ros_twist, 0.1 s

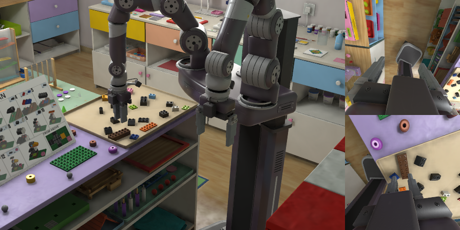R 302 -347 855, -2 1 -100, 21 -98 -1, 30. L 302 280 1075, 0 0 -100, 30 -95 0, 94. Base. Camera 1082 1265 1777, -48 -75 -45, -85 53 1

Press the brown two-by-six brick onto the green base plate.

right_twist: {linear: {x: -0.002, y: -0.002, z: -0.088}, angular: {x: 0.00, y: 0.00, z: 0.00}}
right_gripper: {position: 0.030}
left_twist: {linear: {x: 0.000, y: 0.000, z: 0.000}, angular: {x: 0.00, y: 0.00, z: 0.00}}
left_gripper: {position: 0.094}
cmd_vel: {linear: {x: 0.000, y: 0.000}, angular: {z: 0.00}}
